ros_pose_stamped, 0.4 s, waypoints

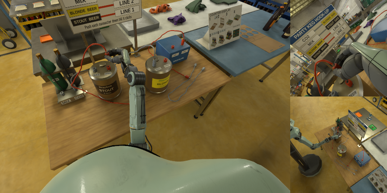R 740 -173 332, 78 60 -17, 61 -79 1, 15, tips 19 39 148, 30 73 150, 8 73 150, -14 52 67. Base. Head -30 54. Camera 94 -37 798, 51 -29 -81, -50 -87 0
pose: {position: {x: 0.7401, y: -0.1733, z: 0.3322}, orientation: {x: -0.723, y: -0.251, z: -0.611, w: 0.203}}
gripper: {position: 0.0150}
thumb: {thumb_x: 0.0194, thumb_y: 0.0388, thumb_z: 0.1483}
index: {index_x: 0.0303, index_y: 0.0727, index_z: 0.1497}
middle: {middle_x: 0.0084, middle_y: 0.0730, middle_z: 0.1496}
ring: {ring_x: -0.0136, ring_y: 0.0519, ring_z: 0.0670}
base: {forward: 0.0000, left: 0.0000, turn_left: 0.000}
head: {pan: -0.524, tilt: 0.944}

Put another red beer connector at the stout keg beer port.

pose: {position: {x: 0.7331, y: -0.1584, z: 0.3036}, orientation: {x: -0.724, y: -0.250, z: -0.608, w: 0.210}}
gripper: {position: 0.0003}
thumb: {thumb_x: 0.0217, thumb_y: 0.0621, thumb_z: 0.1403}
index: {index_x: 0.0293, index_y: 0.0616, index_z: 0.1458}
middle: {middle_x: 0.0076, middle_y: 0.0616, middle_z: 0.1446}
ring: {ring_x: -0.0143, ring_y: 0.0523, ring_z: 0.0676}
